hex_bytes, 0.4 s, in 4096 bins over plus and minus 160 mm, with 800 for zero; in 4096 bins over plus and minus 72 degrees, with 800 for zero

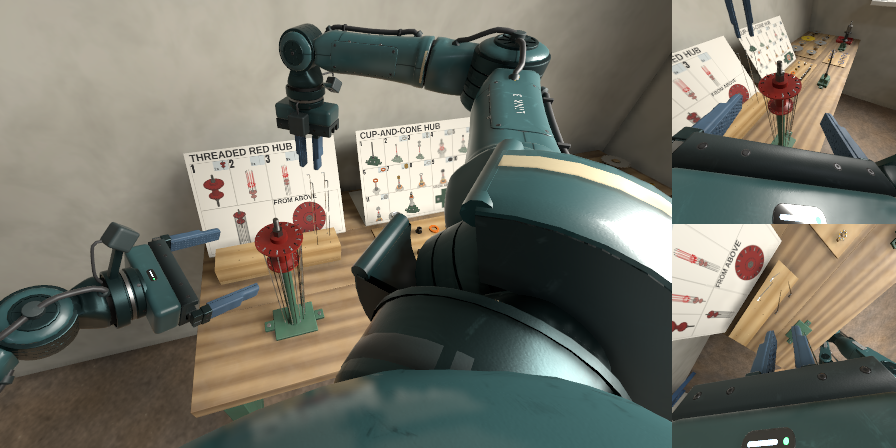R -54 319 537, 0 100 -1, 92 0 -39, 22. L -163 345 285, 67 34 66, 63 21 -75, 110. Base. Head -55 43. Camera 659, 0 68 73, 100 0 0

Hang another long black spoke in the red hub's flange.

8F27DD97C805807C5DCBF800800800800800800000800800800800800
